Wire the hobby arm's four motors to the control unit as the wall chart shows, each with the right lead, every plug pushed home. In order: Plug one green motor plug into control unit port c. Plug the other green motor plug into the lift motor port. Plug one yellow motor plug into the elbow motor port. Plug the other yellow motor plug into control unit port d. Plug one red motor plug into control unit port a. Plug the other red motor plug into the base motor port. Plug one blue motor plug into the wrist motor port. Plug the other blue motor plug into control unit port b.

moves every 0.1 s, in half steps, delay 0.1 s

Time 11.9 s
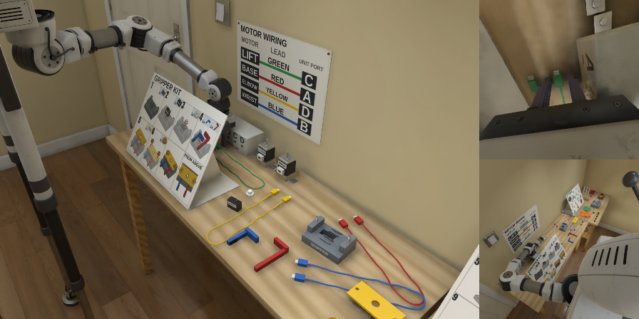C534 R480692555496600505581500559032e411599594

R500500500
hold
hold
hold
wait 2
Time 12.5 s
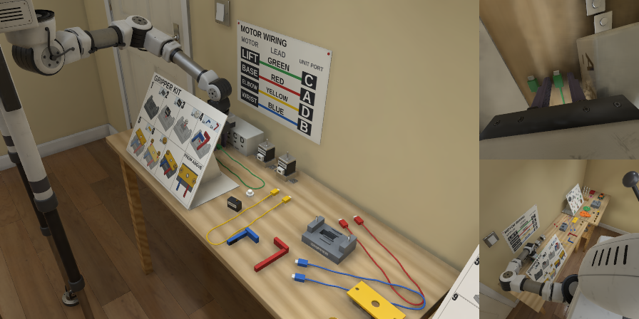C534 R480692555496600505581500559032e411599594

R500502500
R500502500500500500468
hold
hold
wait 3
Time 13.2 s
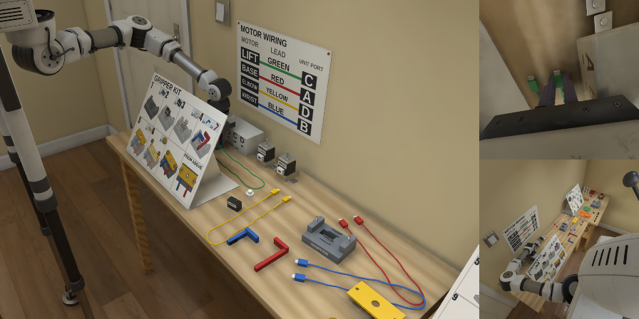C534 R480692555496600505581500559015e411599594

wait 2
R501492498498500499500
R503480497497502497500
R505466497495508496500
R507460495495516496500
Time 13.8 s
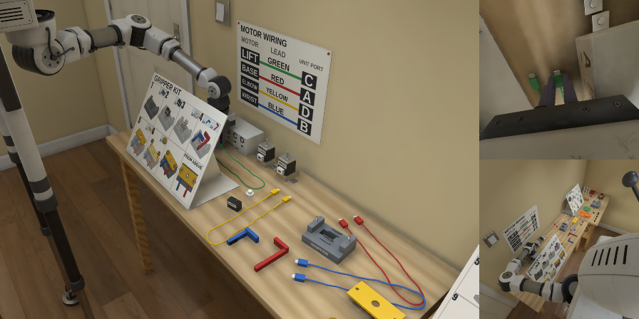C534 R481689554497600504582500558015e411598595

R508464493495528496500
R509472492496538499500
R508484493497548500500
R508492493500554500500
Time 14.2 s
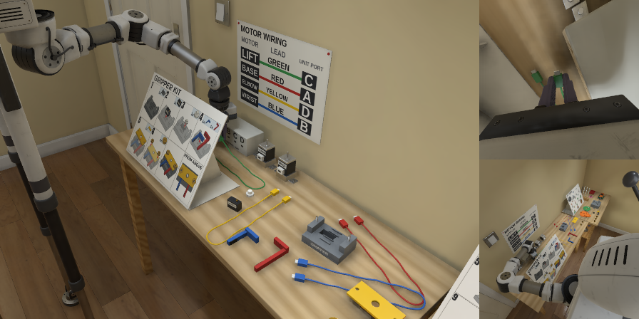C534 R482682553500600501593500537015e409594596

R509496495500556500500
R509496495500558500500
R508496493500558500500
R509496495500556500500
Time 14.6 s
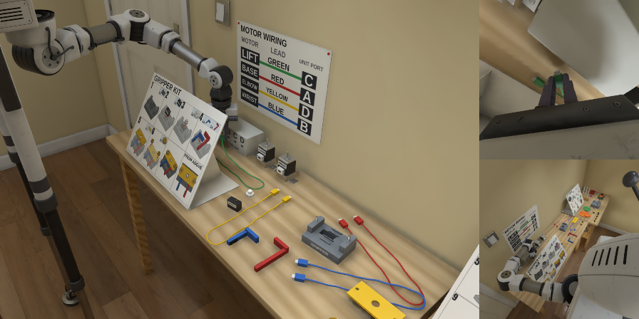C534 R484681551500600501600500494015e410593595

R508496496499556502500
R508498496500556503500
R508498493502558501500
R508498493500556500500
